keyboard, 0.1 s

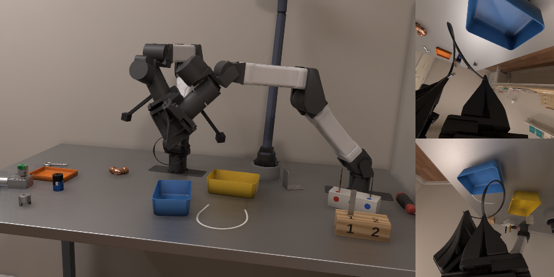R -114 251 1097, 46 77 -44, 24 37 90, 0. L -91 265 1030, -72 69 -11, 21 7 -98, 0. Camera 434, 1 23 97, 100 -3 0

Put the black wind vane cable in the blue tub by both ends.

R> d8 s3 k1 q3 j1 L> r7
